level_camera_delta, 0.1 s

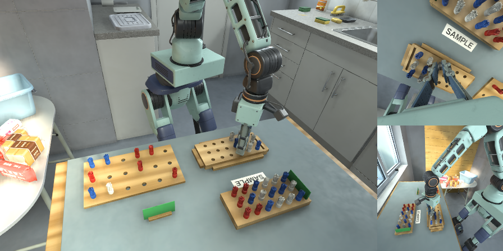R 186 500 522, 0 100 0, -44 0 -90, 13. Base. Camera 563, 2 63 78, 100 -4 0

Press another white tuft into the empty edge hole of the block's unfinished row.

R500503500500500500487 B500500500
